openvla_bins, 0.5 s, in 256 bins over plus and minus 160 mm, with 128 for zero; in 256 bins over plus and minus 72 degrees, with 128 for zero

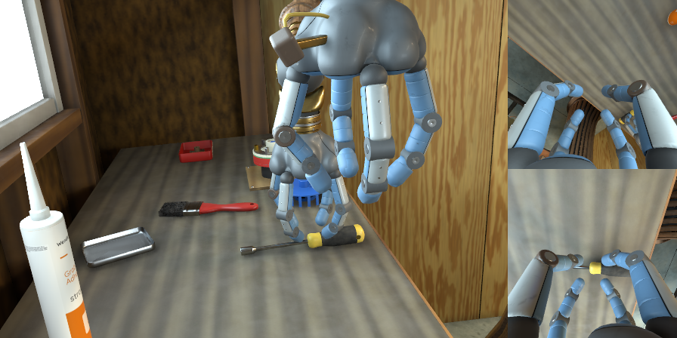R 102 102 893, 9 94 32, 76 14 -63, 54, tips 0 -36 179, 37 0 179, 0 37 179, -36 0 179. L 110 4 512, 9 94 33, -99 10 -3, 56, tips 0 38 179, 37 0 179, 0 -38 179, -38 0 179. Base. Camera 1383, -9 -94 -32

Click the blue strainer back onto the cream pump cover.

127 74 151 131 163 140 48 128 133 127 123 128 126 128 122 127 134 128 126 128 128 128 128 128 128 73 128 128 128 128 128 128 128 128 128 128 128 128 128 128 128
